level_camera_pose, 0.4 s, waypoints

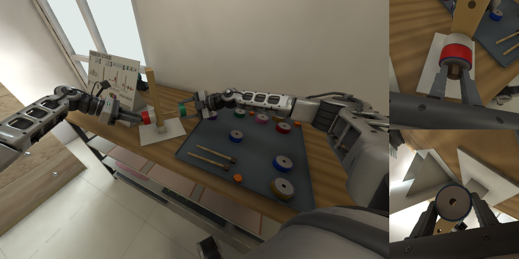R -52 320 486, -90 39 20, 21 79 -57, 56. L -232 318 422, 77 58 28, 35 -1 -94, 22. Base. Head -23 42. Camera 415, 0 67 74, 100 0 0
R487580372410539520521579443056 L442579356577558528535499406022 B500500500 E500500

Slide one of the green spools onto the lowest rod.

R483580370410539521521579443046 L442579356577558528535499406000
